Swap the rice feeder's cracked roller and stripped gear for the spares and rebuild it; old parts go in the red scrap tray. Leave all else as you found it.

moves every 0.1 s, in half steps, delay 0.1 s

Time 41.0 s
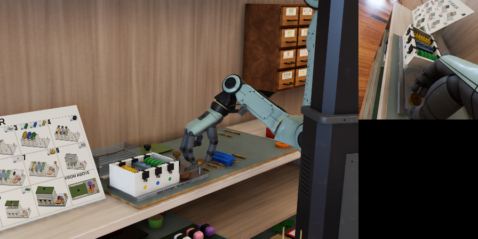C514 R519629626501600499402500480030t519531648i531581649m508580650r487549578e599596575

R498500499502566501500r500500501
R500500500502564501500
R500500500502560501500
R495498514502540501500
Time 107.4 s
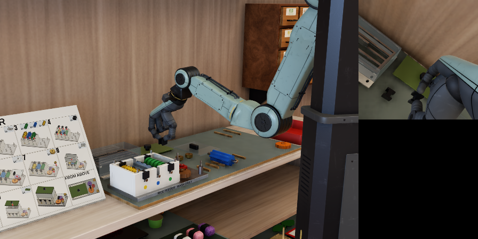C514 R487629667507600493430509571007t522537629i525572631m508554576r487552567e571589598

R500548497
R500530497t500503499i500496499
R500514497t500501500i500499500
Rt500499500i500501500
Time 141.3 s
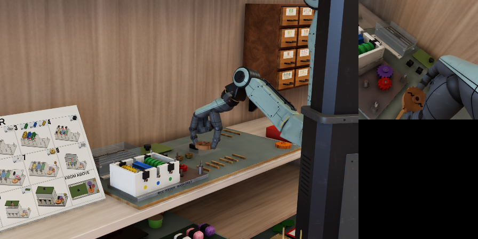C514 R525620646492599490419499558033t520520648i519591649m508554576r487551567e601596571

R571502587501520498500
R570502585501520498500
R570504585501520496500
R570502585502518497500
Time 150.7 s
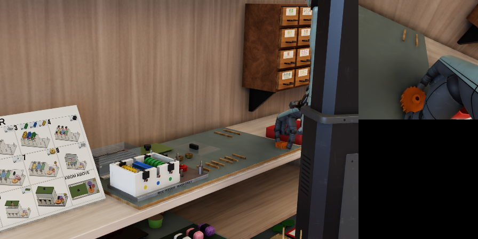C514 R607640712489599495459499591033t519520648i520592650m508553585r487549575e608590607

Rm500500496r500500497
Rm500500496r500501497
Rm500500496r500501497
R500494500
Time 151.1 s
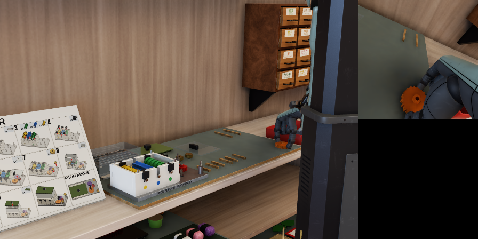C514 R607640712489599496459499591033t519520648i520592650m508553579r487549571e608590607

R500482500m500501497r500501497
R490472490500498500500
R473466476500494500500
R452468457500490500500r500502499
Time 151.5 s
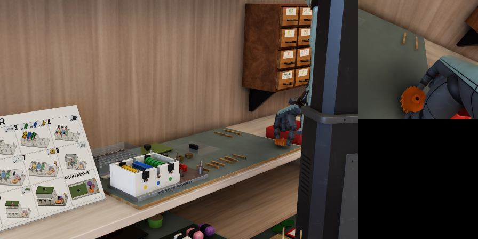C514 R605636711489599495458499591033t519520648i520591650m508554576r487550568e608590606

R434478441498486499500
R423486432498484499500
R421488428499484502500
R421488428499484502500
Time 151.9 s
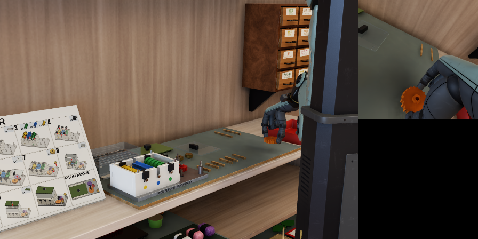C514 R591631698490599495449500586033t519520648i520591650m508554576r487552567e603593596

R422488431499484502500
R422488431499484502500
R420488429499482502500
R421488428499482502500
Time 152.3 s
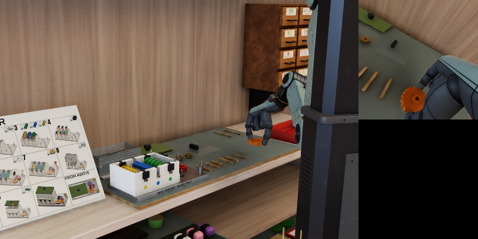C514 R571627680491599494438500578033t519520648i520591650m508554576r487552567e599596581

R421488428499484502500
R422488431498484503500
R422488431498484503500
R421488428499484502500
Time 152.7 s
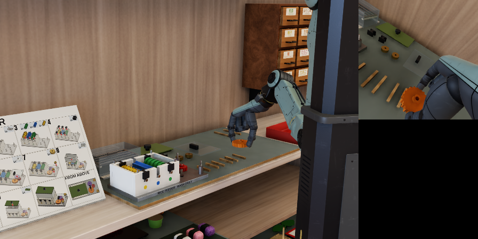C514 R556625666492599492430500571033t519520648i520591650m508554576r487552567e599596573

R421488428499484502500
R420488429499482502500
R422488431499482502500
R422488431498484503500
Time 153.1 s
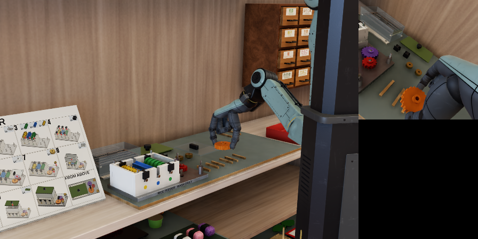C514 R536622648494599492420500560033t519520648i520591650m508554576r487552567e603595567

R420486429498484503500
R420486429499484502500
R420486429499484502500
R422492431498484503500
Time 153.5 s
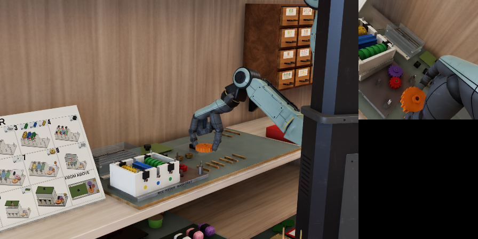C514 R521619635495599491414500552033t519520648i520591650m508554576r487552567e604595567

R421500432498484503500
R433520443499486502500
R454546461499490502500
R476556478
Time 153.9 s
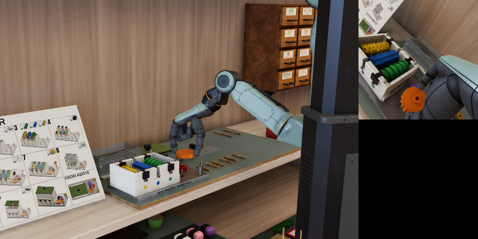C514 R506622621496599490409500542033t519520648i520591650m508554576r487552567e603596571

R491544491499498502500
R498526499
hold
hold
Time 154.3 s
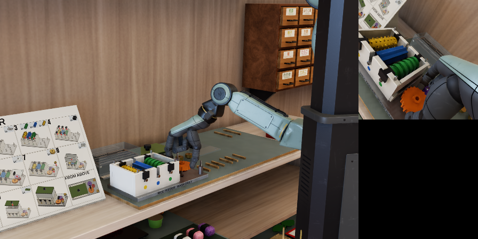C514 R504630619496599489409500540033t519520648i520591650m508554576r487552567e605596570

hold
R500504500500500503500
R498508499
R500512500
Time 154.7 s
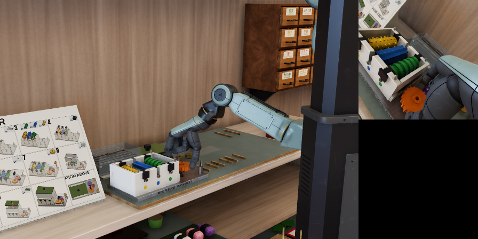C514 R504631619494599489409499541033t519520648i520591650m508554576r487552567e605596570

R499516502
R500518500
R500516500
R500512500
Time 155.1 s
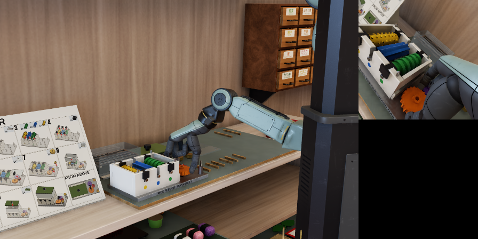C514 R504634619494599489409499541033t519520648i520591650m508554576r487552567e606595569

R500508500
R500504500
hold
R500500500
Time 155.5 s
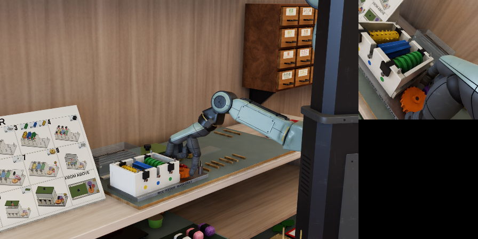C514 R504636619494599489409499541033t519520648i520591650m508554576r487552567e606595569

Rt502513499
Rt502510499i501490499
Rt500503500i500497500
Rt499500500i500501500
Rt499499500
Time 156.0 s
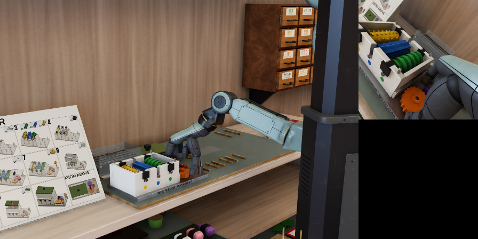C514 R504636619494599489409499541035t520519649i520592650m508554576r487552567e606595569

Ri500501500
Rt500499500
Rt500497500i500503500
Rt500494500i500505500m500499504r500498503
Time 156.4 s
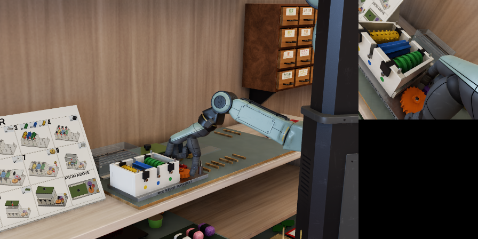C514 R504636619494599489409499541037t519518649i520594650m508554576r487552567e606595569

Rt500496500m500498508r500497507
Rm500499510r500497508
Rm500500508r500498507
Rm500501505r500499505
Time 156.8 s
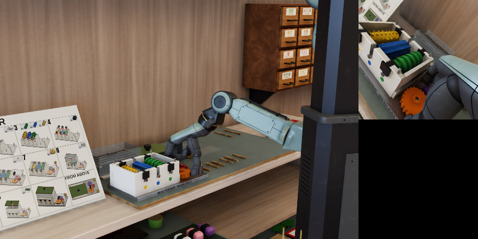C514 R504636619494599489409499541043t519513649i520598650m508552586r487548576e606595569

Rm500500503
Rm500500502r500500502
hold
R500498500
R500490500
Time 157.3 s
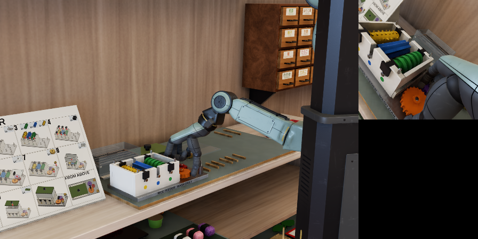C514 R504636619494599489409499541043t519513649i520598650m508552589r487548579e606595569

R500478500
R500460500
R500448500
R500456500
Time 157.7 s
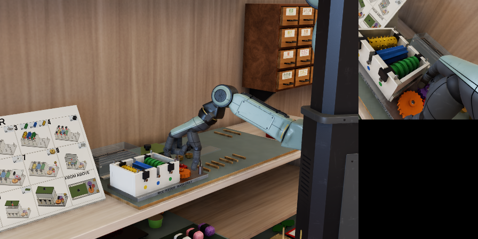C514 R504628619494599490409499541043t519513649i520598650m508552589r487548579e605596570

R500472500
R500486500
hold
hold
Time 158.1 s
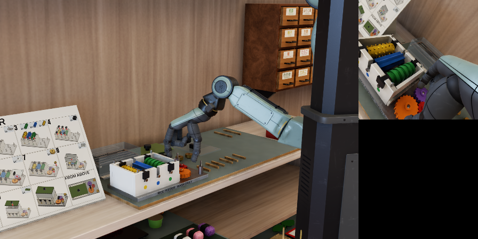C514 R504624619494599489409499541043t519513649i520598650m508552589r487548579e604596571

hold
Rt500498501i499504501
Rt500490501i499513501
Rt500481500i500520499
Rt501478498i501520497
hold
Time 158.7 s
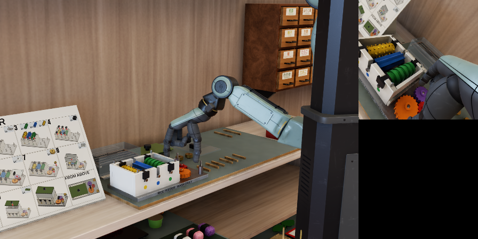C514 R504624619494599489409499541060t519503650i519612651m508552589r487548579e604596571

hold
Rt500497499i500502500
hold
hold
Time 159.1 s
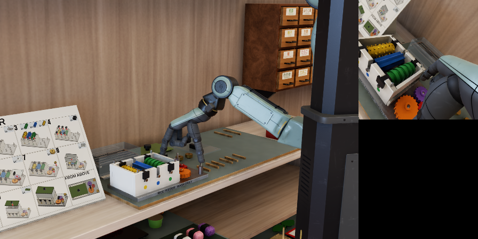C514 R504624619494599489409499541082t520487647i520626648m508552589r487548579e604596571

R500498500
R500490500
R497480505t500507502i500498501
R486470520503506500500t500511501i500495501
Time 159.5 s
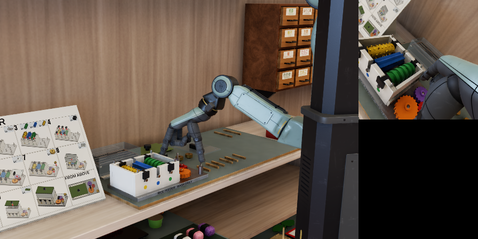C514 R504622619494599489409499541083t520487647i520625648m508552589r487548579e603596572

R475468539503512500500t500513501i500492501
R460480560506516499500t500512500i500491501
R452494576508520499500t500510500i500491500
R448500581508522499500t500510499i500490500
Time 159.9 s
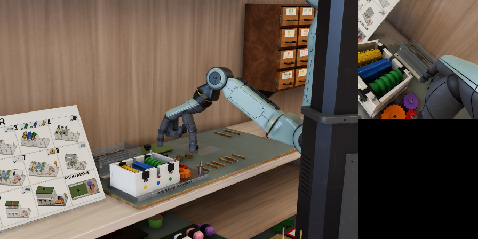C514 R498617627494600492412498548064t520501649i520616650m508552589r487548579e595596577

R448500581508522499500t500509496i500490500
R445500581510522500500t500511488i500490496
R447504580510522500500t501511482i500490490
R455526571510520500500t501506488i501490486
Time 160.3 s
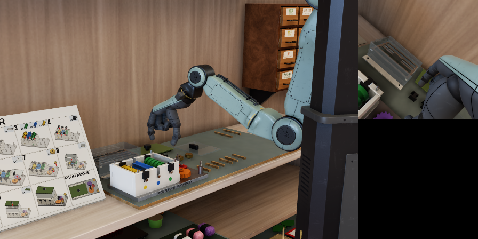C514 R485617648494600500422496563040t520517641i520600647m508552589r487548579e579593588

R463550560510516500500t501505492i502491485
R479564534t501507497i502491491
R492566511504504501500t501507498i502491496
R499552502t500502499i500497499
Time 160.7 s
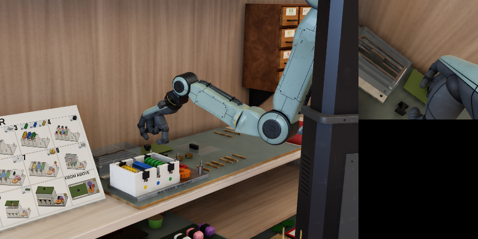C514 R479626659496600504428494569027t522524630i522588631m508552589r487548579e575591591

R501532498i500497499
R501516498i500498500
Rt500502500
Rt500501500i500499500
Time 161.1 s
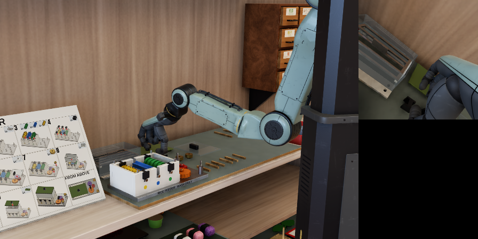C514 R478634659495600506429493570022t522527629i523583631m508552589r487548579e576592590

Rt501504499i501497499m500500498r500500499
Rt501502500i500500499m500500501r500500501
Rt500502499i500498499m499500500r500501500
Rt500501500i500501500m500500501r500500501
Ri500501501
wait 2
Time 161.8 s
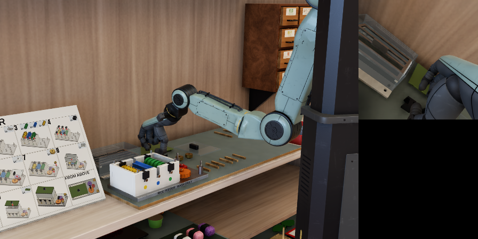C514 R478634659495600506429493570017t522531628i523582631m508552589r487548580e576592590

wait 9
R500510500
R500520500
R503530500
R502532501
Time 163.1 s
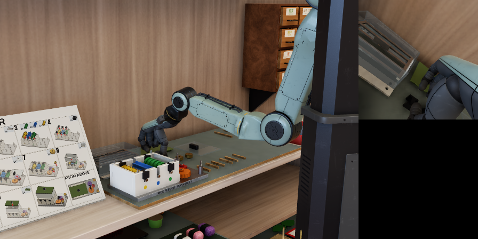C514 R478637659495600506429493570017t522531628i523582631m508552589r487548580e576592590

R500524500
R500512500
hold
hold
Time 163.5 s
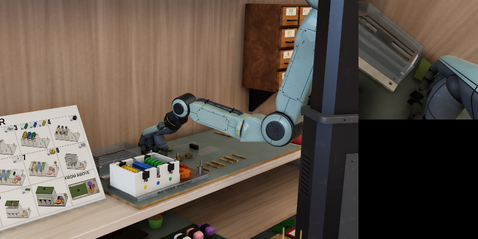C514 R479642659495600506429493570017t522531628i523582631m508552589r487548580e577592589

R500500500t500501500i500498500
Rt500505500i500495500
hold
Ri501495500
Ri501495500
